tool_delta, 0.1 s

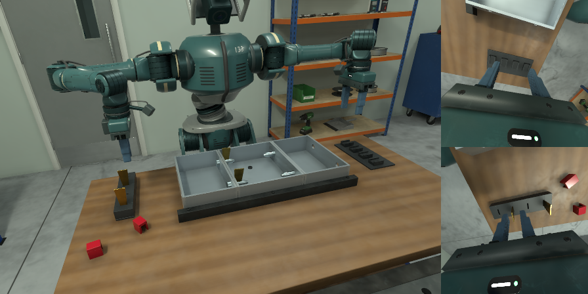R -290 352 693, -1 100 0, 26 0 -97, 24. L 419 302 863, -1 100 -1, -25 1 97, 60. Base. Camera 489, -2 44 90, 100 5 0

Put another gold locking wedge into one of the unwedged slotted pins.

R474491508500501500500 L500500500500500500500 B500500500
